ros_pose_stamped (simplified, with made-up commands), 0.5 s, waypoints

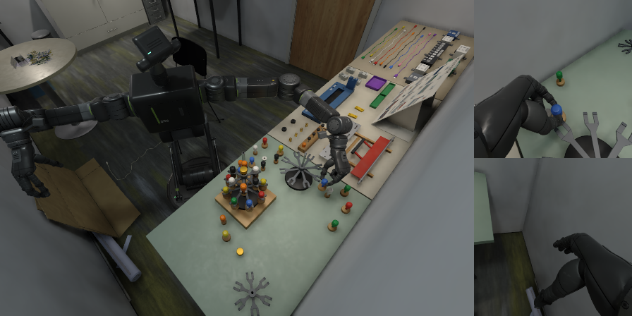R 398 -398 280, 3 20 -98, 99 -15 0, 96, tips 15 -12 123, 21 106 124, 4 106 125, -13 107 122, -28 104 102. L 532 577 111, 12 -42 -90, -96 -26 -1, 9, tips 15 -30 124, 16 -62 126, 7 -44 67, -10 -40 59, -21 -40 54. Base. Camera 939 182 913, -60 7 -80, 20 98 -6
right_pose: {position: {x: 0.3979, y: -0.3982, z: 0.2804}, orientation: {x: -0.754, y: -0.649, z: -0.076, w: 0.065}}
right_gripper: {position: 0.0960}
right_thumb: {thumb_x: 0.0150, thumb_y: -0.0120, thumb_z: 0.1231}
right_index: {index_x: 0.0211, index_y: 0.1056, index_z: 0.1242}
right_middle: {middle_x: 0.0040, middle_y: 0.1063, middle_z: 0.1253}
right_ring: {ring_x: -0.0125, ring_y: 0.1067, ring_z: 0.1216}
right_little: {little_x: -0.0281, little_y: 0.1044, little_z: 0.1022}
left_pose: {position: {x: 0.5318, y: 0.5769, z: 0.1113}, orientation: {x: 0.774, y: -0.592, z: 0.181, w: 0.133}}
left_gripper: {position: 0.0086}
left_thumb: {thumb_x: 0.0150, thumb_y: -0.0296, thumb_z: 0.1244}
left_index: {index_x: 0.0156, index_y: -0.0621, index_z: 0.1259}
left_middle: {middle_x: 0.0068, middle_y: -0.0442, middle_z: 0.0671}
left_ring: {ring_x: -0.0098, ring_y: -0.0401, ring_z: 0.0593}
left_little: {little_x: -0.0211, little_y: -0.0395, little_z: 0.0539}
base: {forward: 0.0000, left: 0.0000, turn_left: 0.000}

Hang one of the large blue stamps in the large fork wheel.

right_pose: {position: {x: 0.3984, y: -0.3983, z: 0.2801}, orientation: {x: -0.755, y: -0.649, z: -0.076, w: 0.065}}
right_thumb: {thumb_x: 0.0149, thumb_y: -0.0120, thumb_z: 0.1231}
left_pose: {position: {x: 0.5168, y: 0.5839, z: 0.1106}, orientation: {x: 0.772, y: -0.594, z: 0.179, w: 0.138}}
left_gripper: {position: 0.0000}
left_thumb: {thumb_x: 0.0164, thumb_y: -0.0391, thumb_z: 0.1219}
left_index: {index_x: 0.0169, index_y: -0.0525, index_z: 0.1230}
left_middle: {middle_x: 0.0068, middle_y: -0.0442, middle_z: 0.0641}
left_ring: {ring_x: -0.0098, ring_y: -0.0415, ring_z: 0.0573}
left_little: {little_x: -0.0213, little_y: -0.0411, little_z: 0.0518}
base: {forward: 0.0001, left: -0.0001, turn_left: 0.000}
